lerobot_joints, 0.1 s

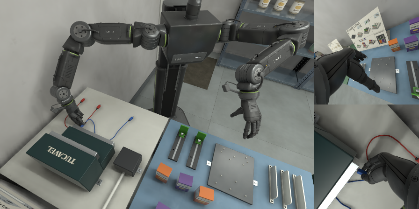R joints 68 103 -113 78 131 -48 84, 263 -611 43, 55 59 -59, -40 -43 -81, 7, tips 13 31 104, 20 50 105, 5 51 105, -9 36 47, -19 35 43. L joints 114 24 -111 99 73 -67 81, 567 41 284, 0 0 -100, -100 0 0, 81, tips 13 10 103, 18 -89 104, 3 -90 105, -11 -90 102, -24 -88 86. Torso joints 727. Base. Camera 821 -383 800, -62 20 -76, 24 97 6
{"right_j1.pos": 67.5, "right_j2.pos": 103.4, "right_j3.pos": -112.8, "right_j4.pos": 77.6, "right_j5.pos": 131.5, "right_j6.pos": -47.7, "right_j7.pos": 83.7, "right_grip.pos": 8, "right_thumb_x.pos": 12.8, "right_thumb_y.pos": 31.3, "right_thumb_z.pos": 103.6, "right_index_x.pos": 20.3, "right_index_y.pos": 50.3, "right_index_z.pos": 105.3, "right_middle_x.pos": 4.5, "right_middle_y.pos": 51.1, "right_middle_z.pos": 105.4, "right_ring_x.pos": -8.6, "right_ring_y.pos": 36.4, "right_ring_z.pos": 47.1, "right_little_x.pos": -18.7, "right_little_y.pos": 35.1, "right_little_z.pos": 42.5, "left_j1.pos": 114.1, "left_j2.pos": 24.4, "left_j3.pos": -110.7, "left_j4.pos": 99.5, "left_j5.pos": 72.9, "left_j6.pos": -67.1, "left_j7.pos": 80.7, "left_grip.pos": 100, "left_thumb_x.pos": 12.7, "left_thumb_y.pos": 10.3, "left_thumb_z.pos": 103.3, "left_index_x.pos": 17.7, "left_index_y.pos": -89.1, "left_index_z.pos": 104.2, "left_middle_x.pos": 3.3, "left_middle_y.pos": -89.6, "left_middle_z.pos": 105.2, "left_ring_x.pos": -10.5, "left_ring_y.pos": -90.1, "left_ring_z.pos": 102.1, "left_little_x.pos": -23.7, "left_little_y.pos": -87.9, "left_little_z.pos": 85.7, "t1.pos": 726.8, "forward.pos": 0.0, "left.pos": 0.0, "turn_left.pos": 0.0}

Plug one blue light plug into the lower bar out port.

{"right_j1.pos": 68.0, "right_j2.pos": 103.8, "right_j3.pos": -113.0, "right_j4.pos": 78.2, "right_j5.pos": 131.5, "right_j6.pos": -46.3, "right_j7.pos": 82.2, "right_grip.pos": 0, "right_thumb_x.pos": 15.8, "right_thumb_y.pos": 57.3, "right_thumb_z.pos": 90.6, "right_index_x.pos": 17.3, "right_index_y.pos": 37.3, "right_index_z.pos": 100.2, "right_middle_x.pos": 4.5, "right_middle_y.pos": 37.1, "right_middle_z.pos": 98.4, "right_ring_x.pos": -9.1, "right_ring_y.pos": 35.8, "right_ring_z.pos": 46.6, "right_little_x.pos": -17.9, "right_little_y.pos": 35.1, "right_little_z.pos": 43.4, "left_j1.pos": 114.1, "left_j2.pos": 24.4, "left_j3.pos": -110.7, "left_j4.pos": 99.5, "left_j5.pos": 73.0, "left_j6.pos": -67.0, "left_j7.pos": 80.7, "left_grip.pos": 100, "left_thumb_x.pos": 12.7, "left_thumb_y.pos": 10.3, "left_thumb_z.pos": 103.3, "left_index_x.pos": 17.7, "left_index_y.pos": -89.1, "left_index_z.pos": 104.2, "left_middle_x.pos": 3.3, "left_middle_y.pos": -89.6, "left_middle_z.pos": 105.2, "left_ring_x.pos": -10.5, "left_ring_y.pos": -90.1, "left_ring_z.pos": 102.1, "left_little_x.pos": -23.7, "left_little_y.pos": -87.9, "left_little_z.pos": 85.7, "t1.pos": 726.8, "forward.pos": 0.0, "left.pos": 0.0, "turn_left.pos": 0.0}
